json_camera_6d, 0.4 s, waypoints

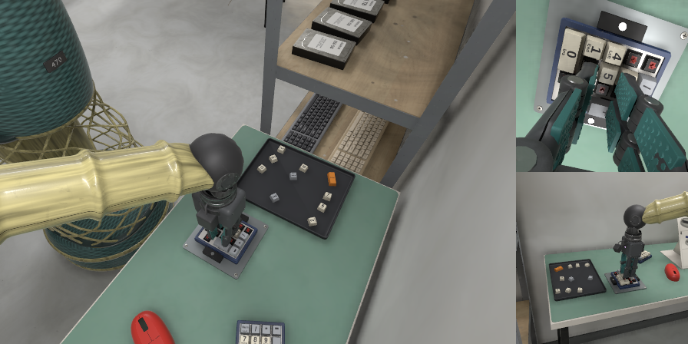R -72 120 658, -3 58 81, 87 41 -26, 21. Camera 658, 3 -58 -81
{"arm": {"position": [-0.072, 0.120, 0.658], "rotation": [0.488, -0.700, 0.522, 0.872, 0.414, -0.261], "gripper": 0.021}}

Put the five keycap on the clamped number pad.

{"arm": {"position": [-0.071, 0.115, 0.653], "rotation": [0.487, -0.699, 0.524, 0.873, 0.413, -0.260], "gripper": 0.021}}
